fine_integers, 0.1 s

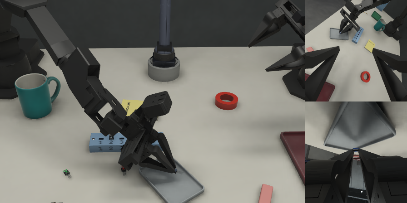R 443 18 819, 18 73 -65, -98 20 -5, 10. L 324 195 1016, 12 -79 -61, -85 -40 34, 66. Camera 950 -5 1333, -82 -3 -57, -3 100 0
44287,1795,81927,-15147,18243,6407,951,32410,19472,101599,20463,-10833,6854,6600

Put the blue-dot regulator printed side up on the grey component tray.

44276,1774,81019,-14830,18418,6554,573,32415,19480,101581,20462,-10807,6853,6600
